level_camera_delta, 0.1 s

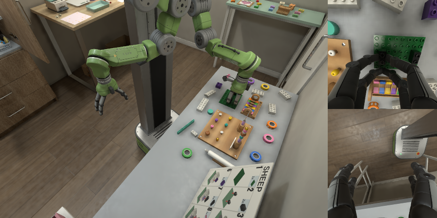R -260 684 619, 0 100 0, 73 0 68, 126, tips 18 -74 147, 18 74 147, -18 74 147, -18 -74 147. L 379 750 697, 0 100 0, 54 0 84, 9, tips 18 11 145, 18 -13 145, -18 -4 145, -18 5 145. Base. Camera 786, 0 76 65, 100 0 0

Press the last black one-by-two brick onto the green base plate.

R500500500 L500504500500500500491t500470482i500542471m500541466r500460468
